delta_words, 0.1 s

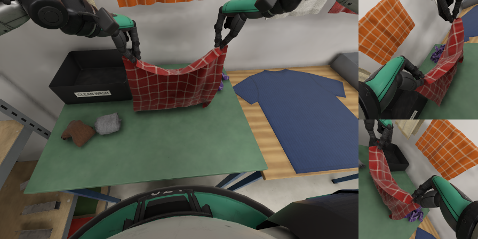R 124 222 428, -14 97 17, -63 -22 74, 0, tips 15 40 125, 25 50 125, 7 51 125, -10 42 57, -22 41 52. L -131 241 394, 10 97 20, -45 23 -86, 0, tips 15 -35 125, 24 -49 125, 6 -49 126, -10 -42 57, -22 -41 52. Base. Head -9 54. Camera 1422, 0 83 56, 100 0 0

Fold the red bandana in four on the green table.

R left 1 up 9 near 8 tipaway 1 tipleft 1 open 1t501511497i498495498m499495498r500500500l500500500 L left 5 up 21 near 4 tipaway 1 cw 1 open 1t501488496i498505497m499506497r500500500l500500500 B500500500
